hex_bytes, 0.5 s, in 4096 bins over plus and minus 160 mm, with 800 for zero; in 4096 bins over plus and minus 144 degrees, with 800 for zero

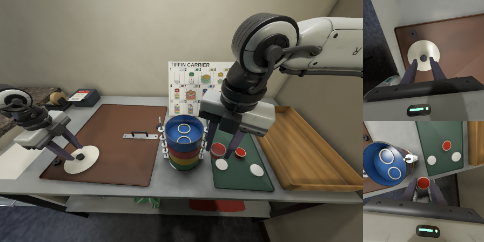R 104 301 186, 0 100 0, 90 0 -44, 43. L -434 434 257, 1 100 0, 5 0 100, 42. Base. Head 0 45. Camera 502, 0 71 71, 100 0 0

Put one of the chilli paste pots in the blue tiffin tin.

9FE34C5B07FF805762B07800800800800800800AC1800800800800800
